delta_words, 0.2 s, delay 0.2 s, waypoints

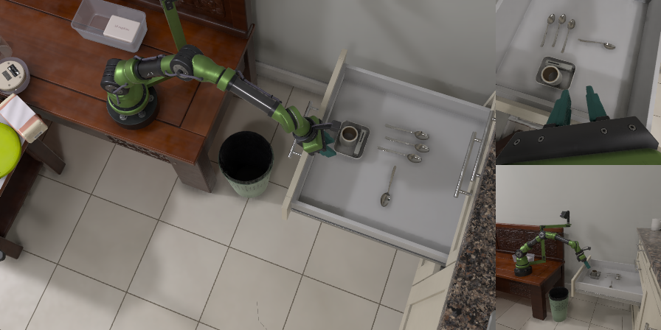R 143 1595 586, 52 85 -5, 8 -11 -99, 31. Camera 2208, -5 95 32, 100 6 0

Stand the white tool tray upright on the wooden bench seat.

R right 19 down 32 away 8 tipaway 8 cw 14 tipleft 1
